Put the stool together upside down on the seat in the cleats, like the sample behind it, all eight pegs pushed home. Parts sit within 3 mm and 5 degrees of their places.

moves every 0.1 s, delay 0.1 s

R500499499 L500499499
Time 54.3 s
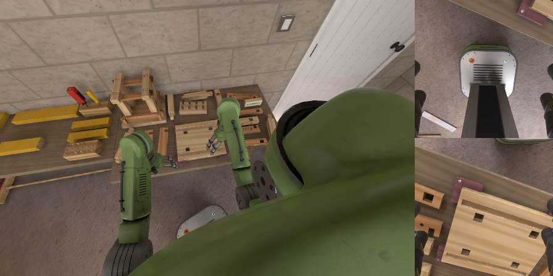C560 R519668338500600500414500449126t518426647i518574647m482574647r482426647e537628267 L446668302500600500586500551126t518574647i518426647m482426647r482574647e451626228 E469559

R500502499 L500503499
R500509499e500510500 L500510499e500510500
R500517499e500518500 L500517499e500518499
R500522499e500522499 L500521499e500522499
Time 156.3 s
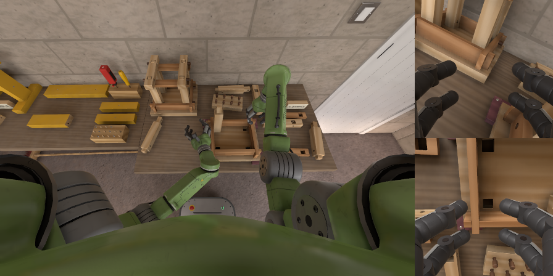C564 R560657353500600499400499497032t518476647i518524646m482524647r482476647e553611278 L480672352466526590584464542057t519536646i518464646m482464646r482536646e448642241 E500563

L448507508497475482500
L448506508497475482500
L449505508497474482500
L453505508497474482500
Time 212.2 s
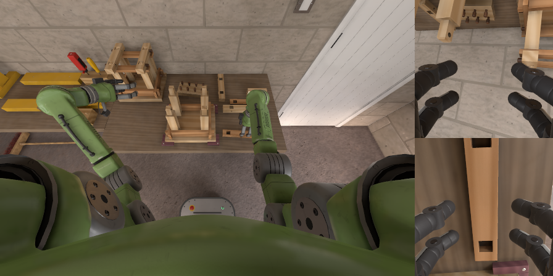C564 R554691358499600499493499400057t518463647i518536646m482536646r482463646e552621281 L415621369538553576408514536055t518536646i518465647m482464646r482536646e433625268 E500563

hold
hold
hold
hold
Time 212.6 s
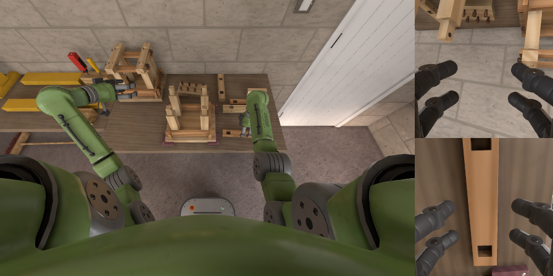C563 R554692359499600500493500400057t518463647i518536646m482536646r482463646e552621282 L415621369538553576408514536055t518536646i518465647m482464646r482536646e433625268 E500563

hold
R500500500
hold
hold
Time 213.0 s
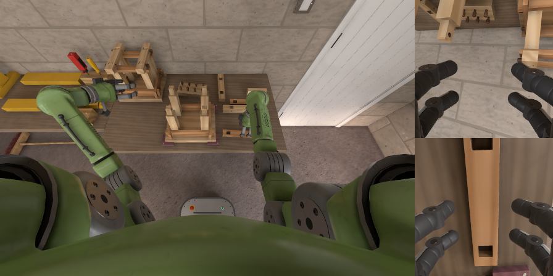C564 R554692359499600500493500400057t518463647i518536646m482536646r482463646e552621282 L415621369538553576408514536055t518536646i518465647m482464646r482536646e433625268 E500563

R500510498
R500520498
R500523499
R500521499501499500500t500503500i500498500m500498500r500503500
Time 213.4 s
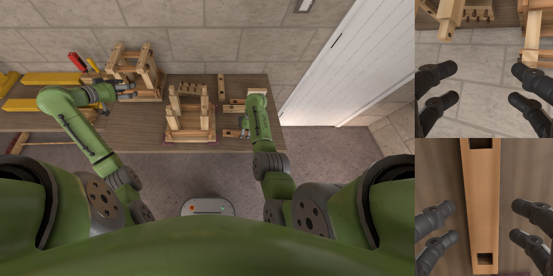C564 R554699359499600499493499400057t518463647i518536646m482536646r482463646e552623283 L415621369538553576408514536055t518536646i518465647m482464646r482536646e433625268 E500563

R500517499i500495500m500495500r500505500
R501513499t500513498i500482497m500482497r500518497
R501506499t500501500i500499500m500499500r500501500
Rt500499500i500502501m500502501r500498501
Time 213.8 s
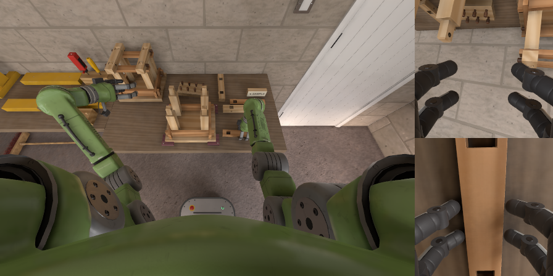C564 R554704359499600500494500400040t518471646i518527645m482527645r482472645e552624283 L415621369538553576408514536055t518536646i518465647m482464646r482536646e433625268 E500563

Rt500496501i500506502m500506502r500495502
Rt500503501i500498501m500498501r500502501
Rt500509500i500495500m500495500r500505500
Rt500505500r500506500
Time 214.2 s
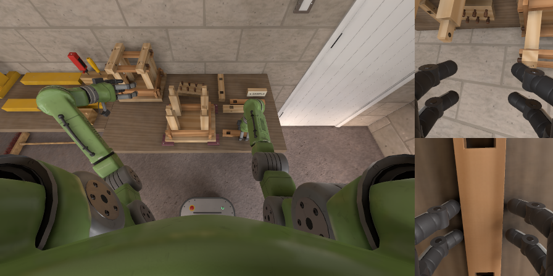C564 R554704358499600500494500400043t518471647i518530647m482530647r482470647e552624283 L415621369538553576408514536055t518536646i518465647m482464646r482536646e433625268 E500563

Rt500501500i500494500m500494500r500506500
R500499499i500499500m500499500r500506500
Rt500508498i500491498m500491498r500509497
Rt500520493i500476491m500475491r500525490
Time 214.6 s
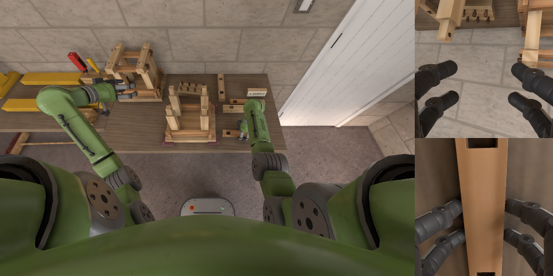C564 R554704358499600500494500400039t518473647i518528647m482528647r482473647e552624283 L415621369538553576408514536055t518536646i518465647m482464646r482536646e433625268 E500563

Rt500529488i500461482m500461482r500538481
R500497499t500529487i500459480m500459479r500539480
R500487499t500528488i500460481m500460481r500538482
R500476499r500537482
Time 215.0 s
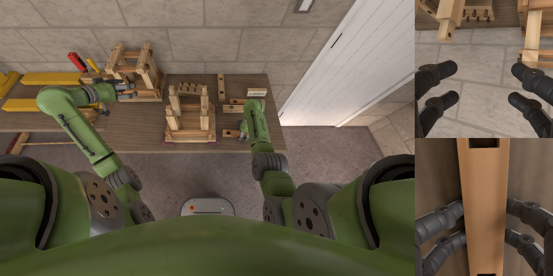C564 R554703358499600500494500400035t518476646i518527646m482527646r482475646e551624282 L415621369538553576408514536055t518536646i518465647m482464646r482536646e433625268 E500563

R501468500t500527488
R501467499t500527489
R500477499
hold
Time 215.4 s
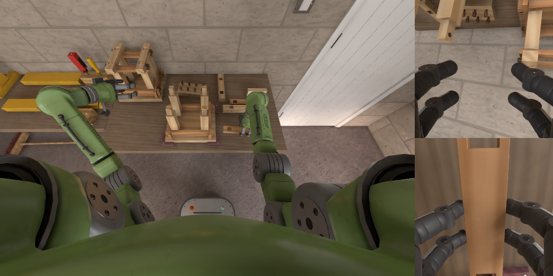C563 R554691359499600501494501400035t518476646i518527646m482527646r482475646e551621281 L415621369538553576408514536055t518536646i518465647m482464646r482536646e433625268 E500563

hold
R501500500
R500497498
R494487492
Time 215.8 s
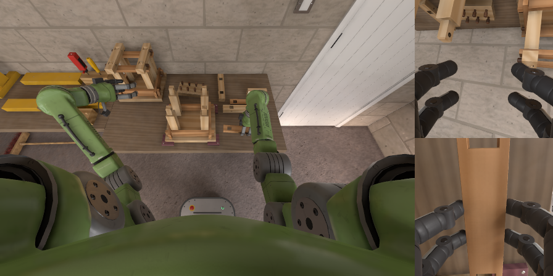C564 R554690358499600500494500400035t518476646i518527646m482527646r482475646e551621281 L415621369538553576408514536055t518536646i518465647m482464646r482536646e433625268 E500563

R486476484
R477464476500499499500
R472455472499498499500
R468450473499498500500i500461482m500461482r500536483 L500499498
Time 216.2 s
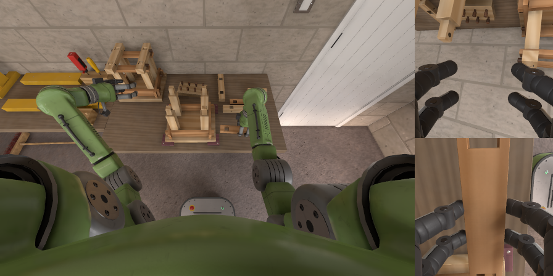C564 R545677350500600501495501400035t518476646i518527646m482527646r482475646e549617272 L415621369538553576408514536055t518536646i518465647m482464646r482536646e433625268 E500563

R466449476
R463449483499499500500e491484495
R461450491e489488507
R458452502e485484520
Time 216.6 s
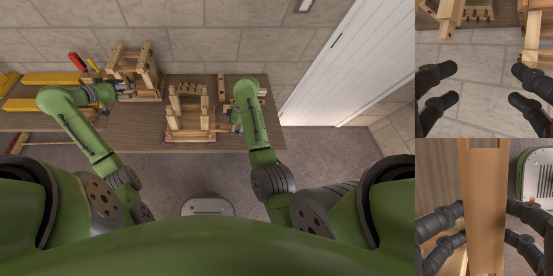C563 R530655343501600501497501400035t518476646i518527646m482527646r482475646e545611269 L415621369538553576408514536055t518536646i518465647m482464646r482536646e433625269 E500563

R456455511499499501500e482475527 Le500499500
R452461518
R448468520499499500500
R444476521
